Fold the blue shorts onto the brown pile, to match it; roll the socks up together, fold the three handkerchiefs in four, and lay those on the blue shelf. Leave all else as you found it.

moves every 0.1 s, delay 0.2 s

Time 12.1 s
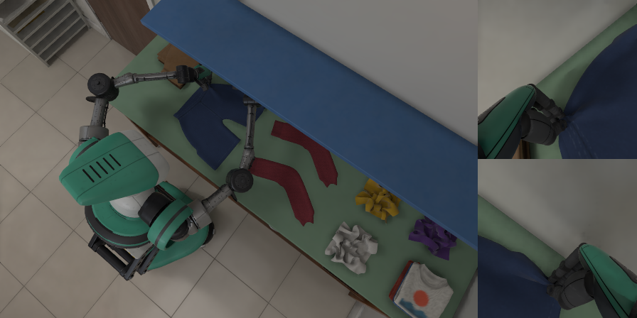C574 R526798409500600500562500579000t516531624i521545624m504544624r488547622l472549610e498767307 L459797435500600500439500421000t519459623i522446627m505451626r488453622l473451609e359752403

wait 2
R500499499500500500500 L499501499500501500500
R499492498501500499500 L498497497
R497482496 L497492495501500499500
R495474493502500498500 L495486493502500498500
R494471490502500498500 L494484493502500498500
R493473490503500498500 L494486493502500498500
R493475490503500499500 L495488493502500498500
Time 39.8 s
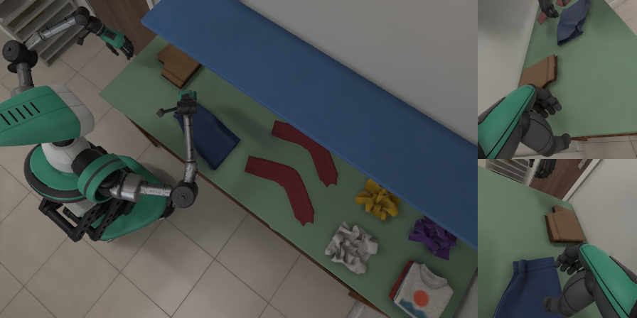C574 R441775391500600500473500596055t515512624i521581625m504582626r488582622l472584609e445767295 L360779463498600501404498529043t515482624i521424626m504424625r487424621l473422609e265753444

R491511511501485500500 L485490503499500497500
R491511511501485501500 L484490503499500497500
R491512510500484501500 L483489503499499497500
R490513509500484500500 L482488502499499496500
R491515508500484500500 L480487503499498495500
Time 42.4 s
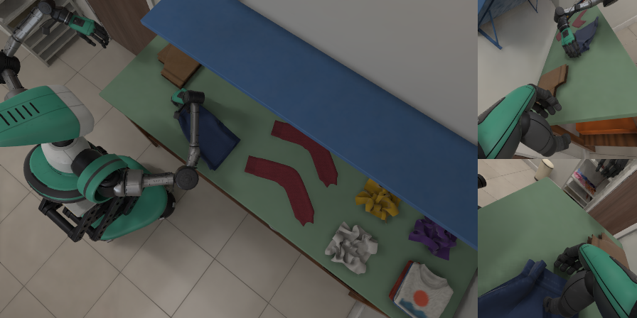C574 R432798402500600500421500562055t514512624i521581625m504582626r488582622l472584609e443778313 L339765467517598496404517524043t515482624i521424626m504424625r487424621l473422609e245755435

hold
R500503500
hold
Rt501502501
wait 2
Rt501505500i500495500m500494500r500495500l500495500
hold
Rt500504500i500495500m500494500r500495500
Rt500505500i500495500m500494500r500495500l500495500
Ri500495500m500494500r500495500
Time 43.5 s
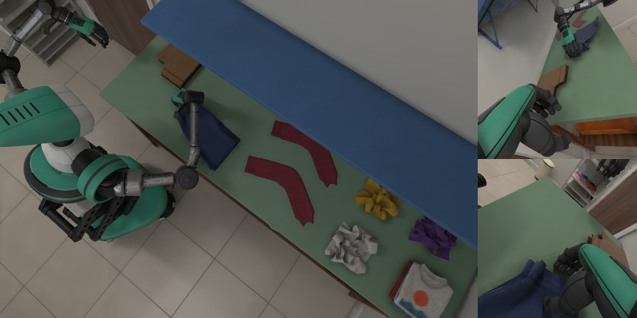C574 R432798403501600500421501562050t515512625i521577625m504576626r488578622l472579609e444778313 L339765467517598496404517524043t515482624i521424626m504424625r487424621l473422609e245755435

R500503500i500495500m500494500r500495500l501495500
Rt501505500i500495500m500494500r500495500l501495500
Rt501506500i500495500m500494500r500495500l500495500
Rt501507500i500495500m500494500r500495500l500496500
Ri500495500m500494500r500495500l500495500
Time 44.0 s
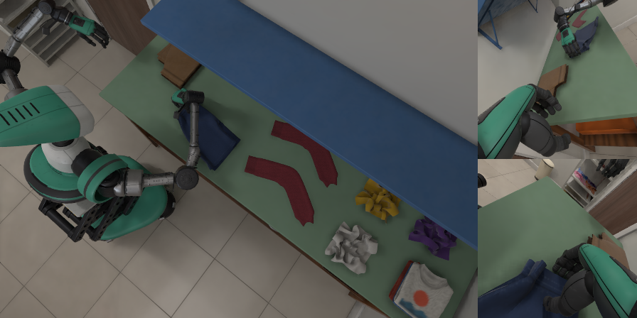C574 R432798402501600500421501562042t514513625i521570625m504568626r488571622l473573609e444778313 L339765467517598496404517524043t515482624i521424626m504424625r487424621l473422609e245755435

Rt500503499i500495500m500494499r500495500l500495500
Ri500495500m500494499r500495500l500495500
Ri500495500m500494500r500495500l500495500
R500503500i500495500m500495500r500495500l500494500
Ri500495500m500495500r500495500l500494500
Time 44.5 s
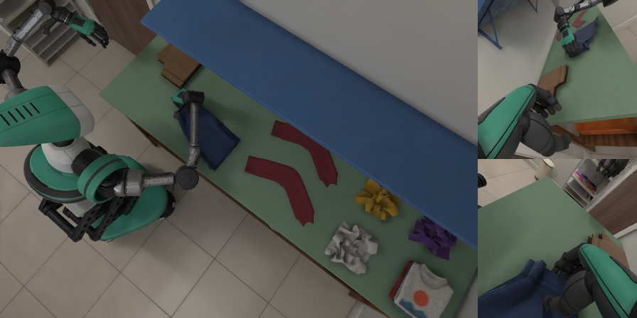C574 R432798402501600500421501562033t515513624i521562625m504559625r488563622l472565609e444778313 L339765467517598496404517524043t515482624i521424626m504424625r487424621l473422609e245755435

R500504500i500495500m500494500r500495500l500494500
Ri500494500m500494500r500494500l500494500
Ri500494500m500493499r500494500l500494500
R500503500i500494499r500494500l500494500
Ri500493498r500494500l501495500
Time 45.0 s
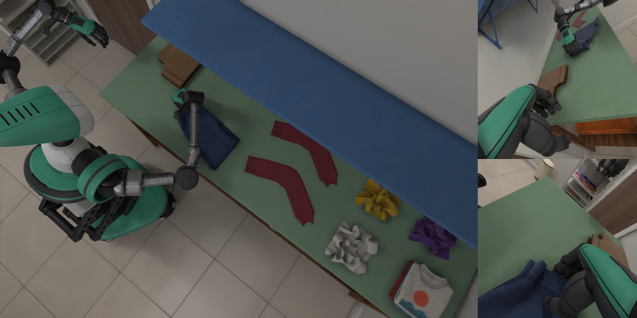C574 R432798403501600500421501562026t514512624i521554626m503552627r488554622l472555610e443778313 L339765467517598496404517524043t515482624i521424626m504424625r487424621l473422609e245755435

Rt502522498i499491497m501494497
R500504500t503538491i498485493m502491495
Rt505549483i497479489m502488493
R500504500t505543483i497480489
hold
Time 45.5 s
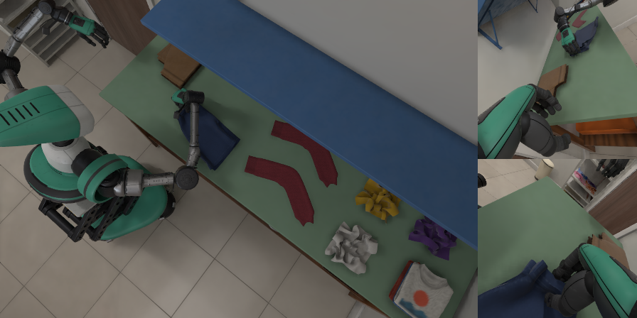C574 R432798402501600500421501562009t515522624i521546624m505546624r488547622l473549610e443778313 L339765467517598496404517524043t515482624i521424626m504424625r487424621l473422609e245755435

R500503501t505536484
Rt505537483i497479488
R499503501
hold
hold
hold
hold
R499504501
hold
R499503501
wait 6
R499504501
hold
hold
R499499501
R500494501501500502500
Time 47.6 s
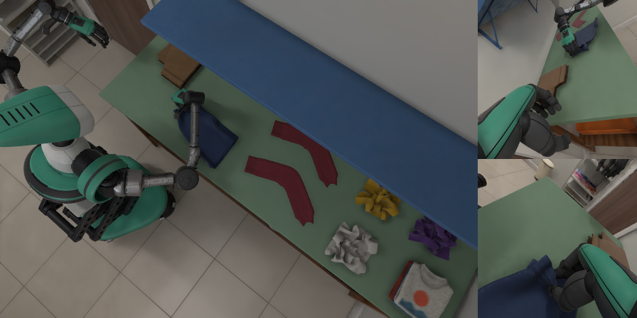C574 R432798402501600500421501562000t515531623i521547624m504545624r488547622l473549610e443778313 L339765467517598496404517524043t515482624i521424626m504424625r487424621l473422609e245755435

R501487500
R502481499502500503500
R502478498502500503500
R503479497502500503500
R505479496502500503500
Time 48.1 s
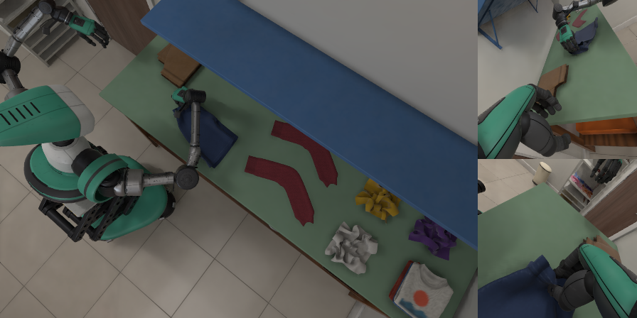C574 R432792402497600502421497562000t516533622i521548625m504545624r488547622l473549610e444777313 L339765467517598496404517524043t515482624i521424626m504424625r487424621l473422609e245755435

R506480495502500503500
R506482494502500502500
R506485494502500502500
R505488495
R504492496500500501500
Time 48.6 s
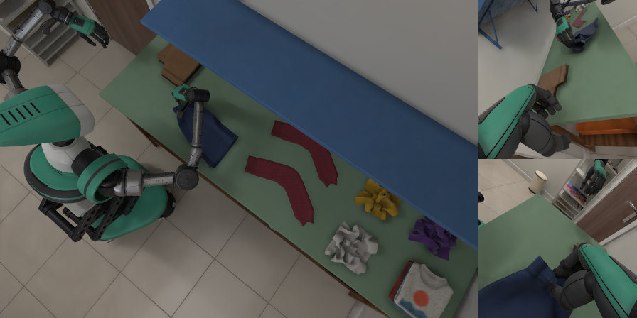C574 R435782400492600506422490561000t516533622i521548625m504545624r488547622l473549610e444774312 L339765467517598496404517524043t515482624i521424626m504424625r487424621l473422609e245755435

R502495498
hold
hold
hold
R503494498501500501500
R506487495502500503500
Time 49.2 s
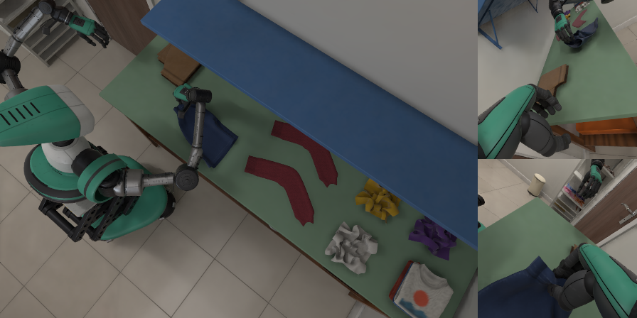C574 R436780399491599506422489561000t516533622i521548625m504545624r488547622l473549610e444773312 L339765467517598496404517524043t515482624i521424626m504424625r487424621l473422609e245755435

R510479491503500504500
R513474489504500505500e502491494
R514470488505500506500
R514469487504501506500
R514469488504500506500
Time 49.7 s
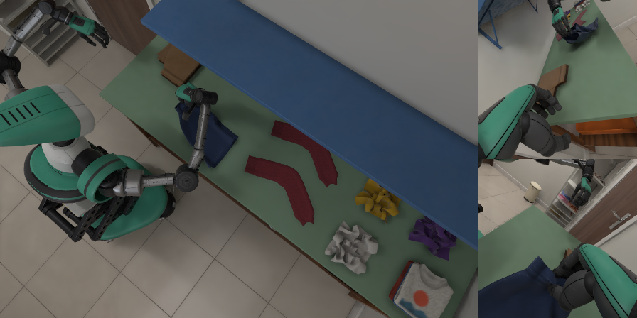C574 R440771395485598512422481560000t516533622i521548625m504545624r488547622l473549610e445771311 L339765467517598496404517524043t515482624i521424626m504424625r487424621l473422609e245755435

R513469488504500506500
R513470488505500506500
R514470487506501507500
R515470486507501509500
R515470485507502510500
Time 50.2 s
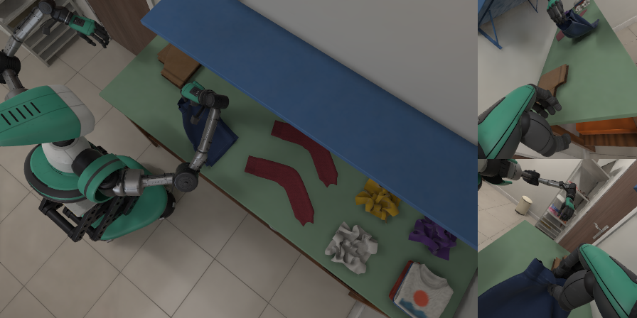C574 R447755389475595520426468558000t516533622i521548625m504545625r488547622l473549610e445767311 L339765467517598496404517524043t515482624i521424626m504424625r487424621l473422609e245755435

R514470485507502510500
R513469486507502509500e500490498
R510469489508501509500e500490499
R506468491508502510500
R502467494508504510500
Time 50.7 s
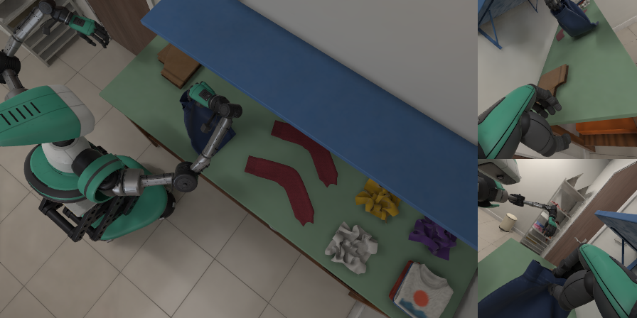C574 R453739382460586533434448555000t516534622i521549625m503546625r488547622l473549610e446763310 L339765467517598496404517524043t515482624i521424626m504424625r487424621l473422609e245755435

R499465496509506510500
R496467497510507510500
R495473499510508510500
R493481502507511507500
R489489505504514504500
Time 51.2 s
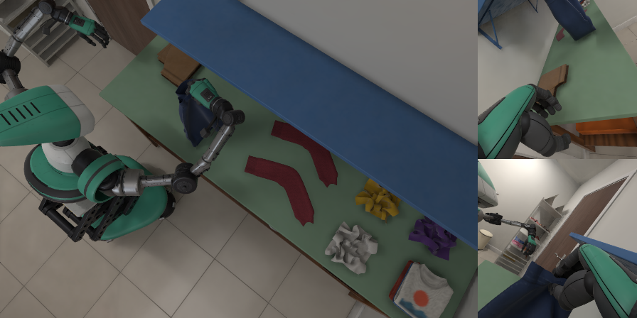C574 R453722380450571550449429550000t515535622i521549625m503546625r488547622l473549610e446761308 L339765467517598496404517524043t515482624i521424626m504424625r487424621l473422609e245755435

R483492510503515503500e498509470
R478494513503515502500
R476496515503514502500
R476497515503513501500
R481498513502510501500
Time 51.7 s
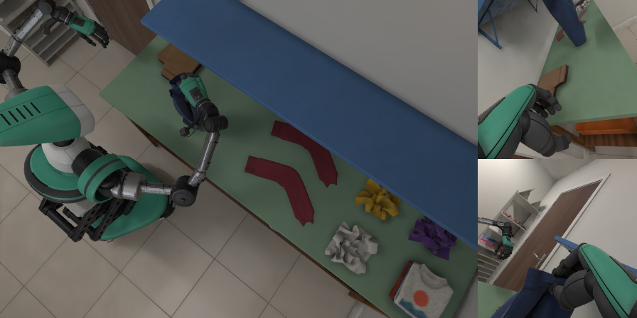C574 R445716386461564567468423555000t515535622i521549625m503546625r488547622l473549610e445766294 L339765467517598496404517524043t515482624i521424626m504424625r487424621l473422609e245755435

R486499509502506501500
R493500504501503501500
R497500501
hold
hold
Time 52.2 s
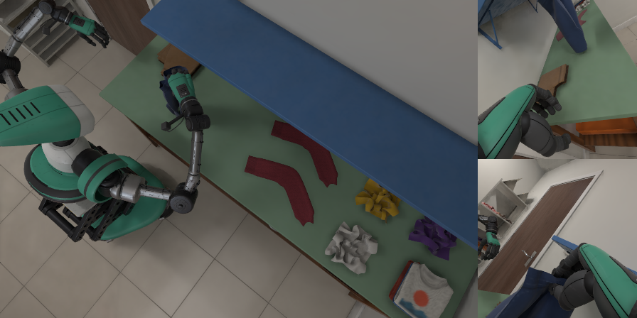C574 R439716391468562572475421556000t515535622i521549625m503546625r488547622l473549610e444767290 L339765467517598496404517524043t515482624i521424626m504424625r487424621l473422609e245755435

hold
hold
hold
hold
hold
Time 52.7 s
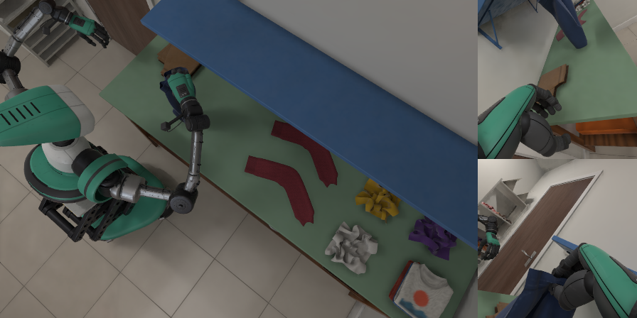C574 R439716391468562572475421556000t515535622i521549625m503546625r488547622l473549610e444767290 L339765467517598496404517524043t515482624i521424626m504424625r487424621l473422609e245755435

hold
hold
hold
hold
hold
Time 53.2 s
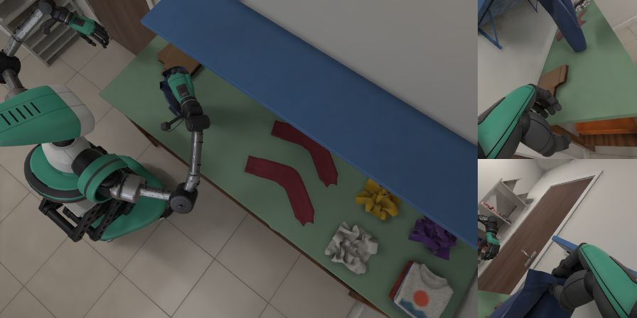C574 R439716391468562572475421556000t515535622i521549625m503546625r488547622l473549610e444767290 L339765467517598496404517524043t515482624i521424626m504424625r487424621l473422609e245755435

hold
hold
hold
hold
hold
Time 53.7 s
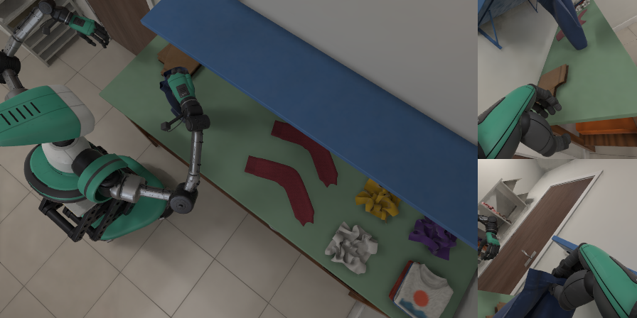C574 R439716391468562572475421556000t515535622i521549625m503546625r488547622l473549610e444767290 L339765467517598496404517524043t515482624i521424626m504424625r487424621l473422609e245755435

hold
hold
hold
hold
hold
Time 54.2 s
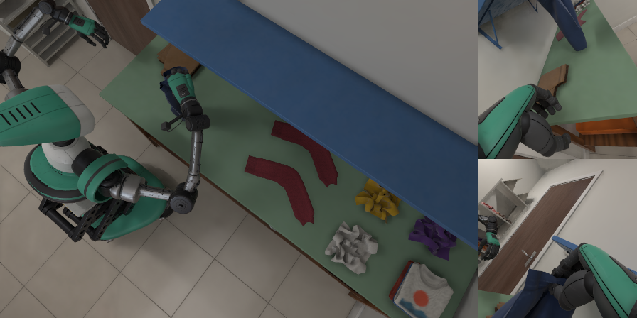C574 R439716391468562572475421556000t515535622i521549625m503546625r488547622l473549610e444767290 L339765467517598496404517524043t515482624i521424626m504424625r487424621l473422609e245755435

hold
hold
hold
hold
hold
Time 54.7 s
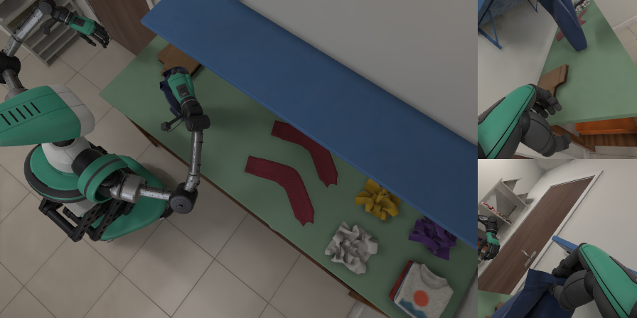C574 R439716391468562572475421556000t515535622i521549625m503546625r488547622l473549610e444767290 L339765467517598496404517524043t515482624i521424626m504424625r487424621l473422609e245755435

hold
hold
hold
hold
hold
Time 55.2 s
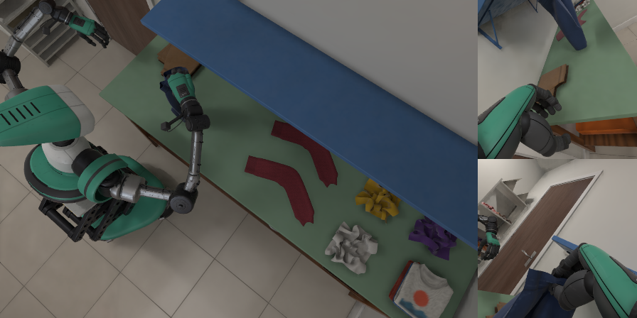C574 R439716391468562572475421556000t515535622i521549625m503546625r488547622l473549610e444767290 L339765467517598496404517524043t515482624i521424626m504424625r487424621l473422609e245755435

hold
hold
hold
hold
hold
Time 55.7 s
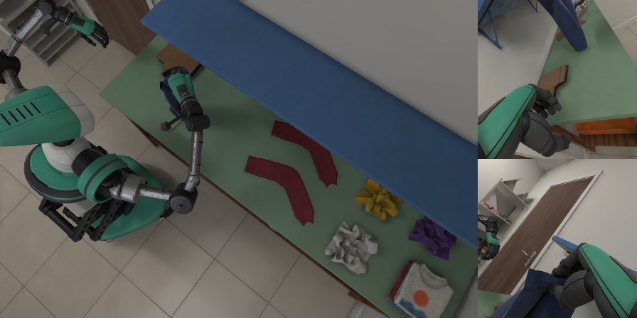C574 R439716391468562572475421556000t515535622i521549625m503546625r488547622l473549610e444767290 L339765467517598496404517524043t515482624i521424626m504424625r487424621l473422609e245755435

hold
hold
hold
hold
hold
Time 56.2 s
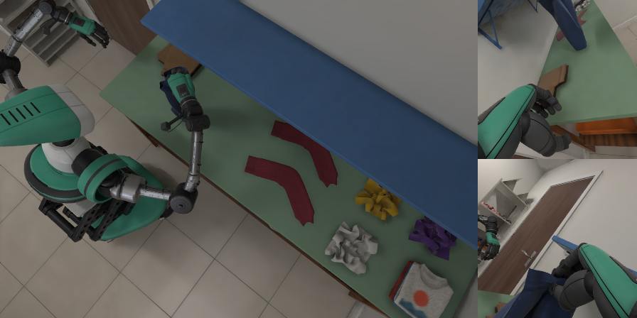C574 R439716391468562572475421556000t515535622i521549625m503546625r488547622l473549610e444767290 L339765467517598496404517524043t515482624i521424626m504424625r487424621l473422609e245755435

hold
hold
hold
hold
hold
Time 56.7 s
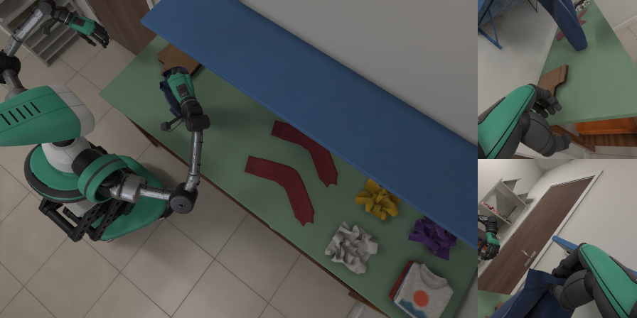C574 R439716391468562572475421556000t515535622i521549625m503546625r488547622l473549610e444767290 L339765467517598496404517524043t515482624i521424626m504424625r487424621l473422609e245755435

hold
hold
hold
hold
hold
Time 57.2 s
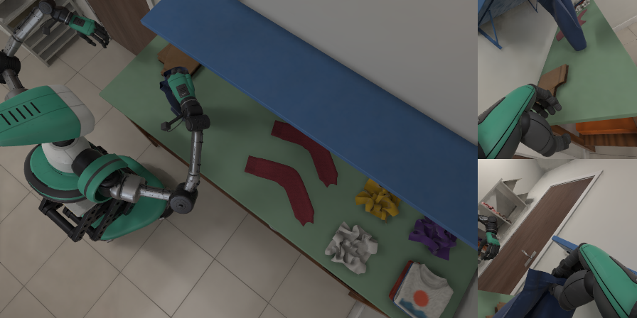C574 R439716391468562572475421556000t515535622i521549625m503546625r488547622l473549610e444767290 L339765467517598496404517524043t515482624i521424626m504424625r487424621l473422609e245755435

hold
hold
hold
hold
hold
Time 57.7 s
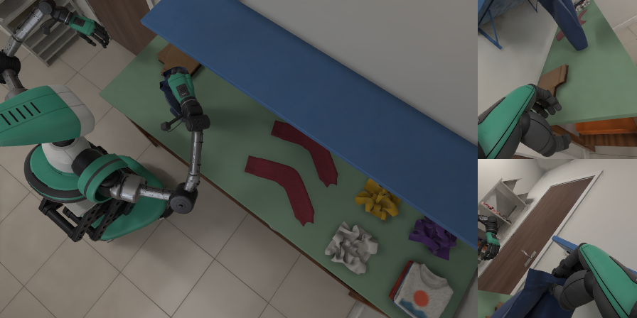C574 R439716391468562572475421556000t515535622i521549625m503546625r488547622l473549610e444767290 L339765467517598496404517524043t515482624i521424626m504424625r487424621l473422609e245755435

hold
hold
hold
hold
hold
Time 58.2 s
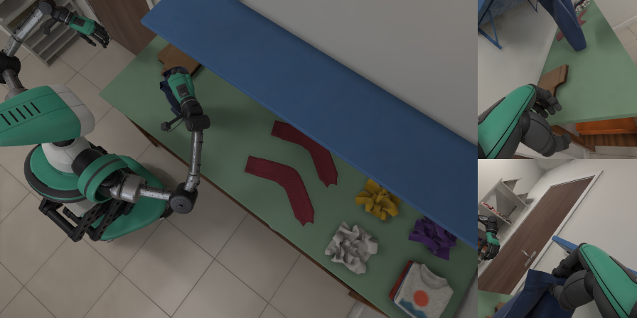C574 R439716391468562572475421556000t515535622i521549625m503546625r488547622l473549610e444767290 L339765467517598496404517524043t515482624i521424626m504424625r487424621l473422609e245755435

hold
hold
hold
hold
hold
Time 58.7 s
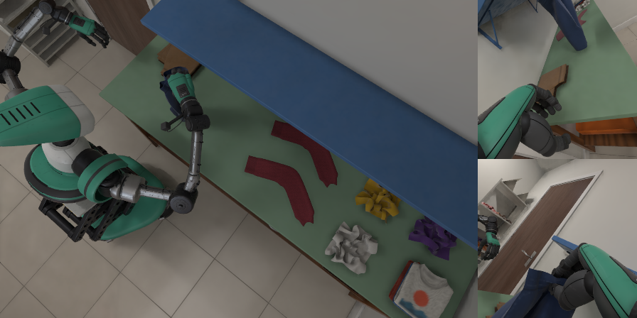C574 R439716391468562572475421556000t515535622i521549625m503546625r488547622l473549610e444767290 L339765467517598496404517524043t515482624i521424626m504424625r487424621l473422609e245755435

hold
hold
hold
hold
hold
hold
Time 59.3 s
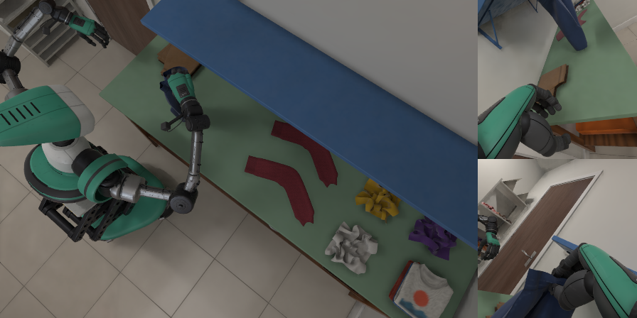C574 R439716391468562572475421556000t515535622i521549625m503546625r488547622l473549610e444767290 L339765467517598496404517524043t515482624i521424626m504424625r487424621l473422609e245755435

hold
hold
hold
hold
hold
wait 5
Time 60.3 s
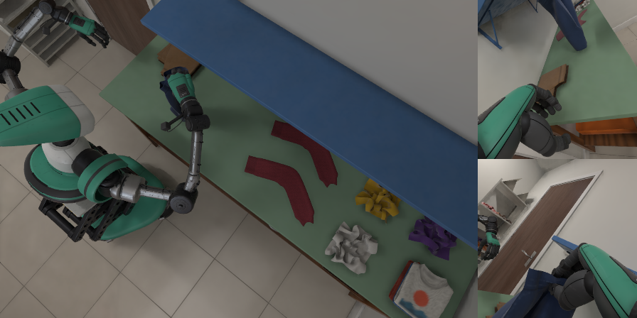C574 R439716391468562572475421556000t515535622i521549625m503546625r488547622l473549610e444767290 L339765467517598496404517524043t515482624i521424626m504424625r487424621l473422609e245755435

hold
hold
hold
hold
hold
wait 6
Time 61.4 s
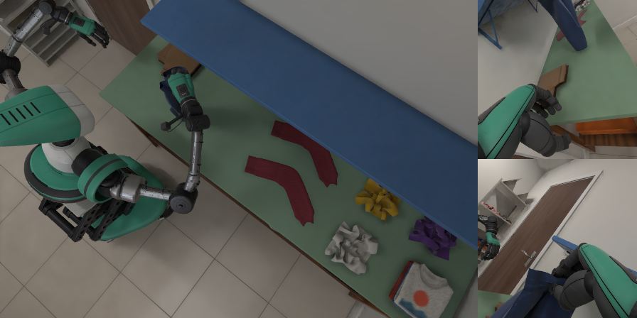C574 R439716391468562572475421556000t515535622i521549625m503546625r488547622l473549610e444767290 L339765467517598496404517524043t515482624i521424626m504424625r487424621l473422609e245755435

hold
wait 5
R496498502500503500500
R492497505500506500500
R486497508500510500500
R483497511501512500500
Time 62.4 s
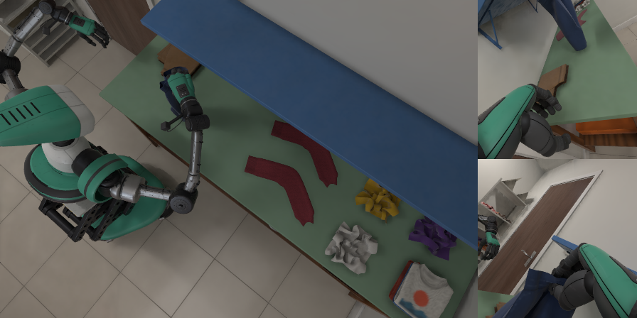C574 R438716391469562572476421557000t515535622i521549625m503546625r488547622l473549610e444767290 L339765467517598496404517524043t515482624i521424626m504424625r487424621l473422609e245755435

R481497513501513499500
R481497513500513500500
R480498513500514500500
R481499513501514500500
R481498513501513499500e501489505
